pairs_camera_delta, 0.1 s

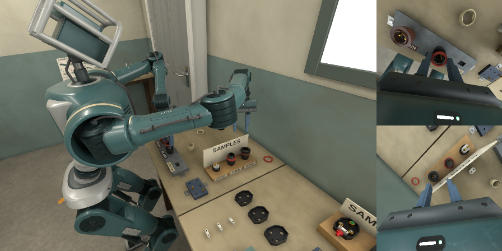R 220 12 759, 7 95 29, -99 4 9, 38. L -95 76 862, 8 85 52, 68 34 -65, 39. Base. Camera 598, -8 -85 -53

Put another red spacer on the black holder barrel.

R: position x=+0 y=+0 z=+0 | L: position x=+0 y=+4 z=+3 grip=-7 | base forward=+0 left=+0 turn_left=+0.0
